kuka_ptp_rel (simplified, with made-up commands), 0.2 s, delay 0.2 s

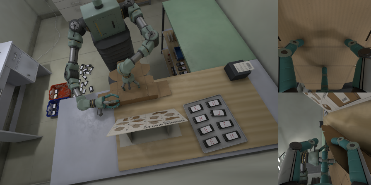R joints 57 34 -50 57 -63 75 -80, 647 -138 944, 23 96 -14, -47 -1 -88, 41, tips 0 -28 147, 26 15 147, -24 14 146. L joints 87 9 -94 79 -124 104 -35, 521 -3 868, -3 1 -100, 31 -95 -2, 120, tips 0 67 147, 59 -35 146, -59 -34 147. Torso joints 326. Base. Camera 1062 -13 1785, -44 4 -90, 36 92 -13

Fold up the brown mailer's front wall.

R: PTP_REL {A1 0.84, A2 2.36, A3 -2.76, A4 6.06, A5 -3.48, A6 -2.93, A7 6.56}
R: GRIP(33.3)
L: PTP_REL {A1 -0.01, A2 -0.04, A3 -0.01, A4 -0.12, A5 0.02, A6 0.00, A7 -0.07}
L: GRIP(121.0)
L: SET_index({index_x 0.4, index_y 1.0, index_z -0.4})
